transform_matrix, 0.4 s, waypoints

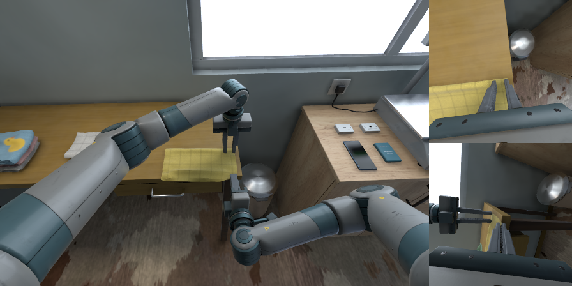R 524 -92 844, 95 -1 -33, -33 0 -95, 3. L 651 -89 854, 0 0 -100, 0 -100 0, 23. Base. Head -3 49. Camera 133 -5 1489, 66 -3 -75, -5 -100 0
right matrix: -0.007 -0.326 0.945 0.524 -1.000 0.000 -0.007 -0.092 0.002 -0.945 -0.326 0.844; gripper: 0.003
left matrix: 1.000 -0.003 0.000 0.651 -0.003 -1.000 0.000 -0.089 0.000 0.000 -1.000 0.854; gripper: 0.023
base: 0.000 0.000 0.000
head: -0.050 0.851

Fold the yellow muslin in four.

right matrix: -0.005 -0.333 0.943 0.523 -1.000 0.000 -0.005 -0.093 0.001 -0.943 -0.333 0.842; gripper: 0.000
left matrix: 1.000 -0.009 0.000 0.651 -0.009 -1.000 0.000 -0.085 0.000 0.000 -1.000 0.853; gripper: 0.015
